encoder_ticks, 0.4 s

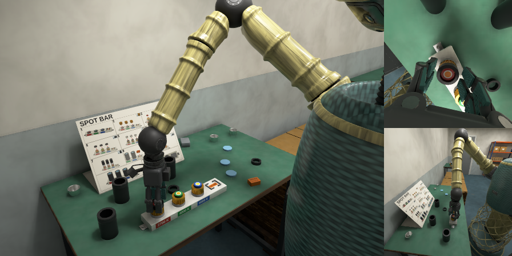R joints 130 6 38 115 -58 -39 49, 608 34 881, 0 -1 -100, 42 -91 1, 58. Torso joints 618. Base. Camera 111 634 1496, 47 -78 -41, -86 -51 0
3524,2122,2479,3361,1382,1606,2610,58,618,0,0,2048

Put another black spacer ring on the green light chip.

3552,2147,2487,3368,1410,1578,2590,66,618,0,0,2048
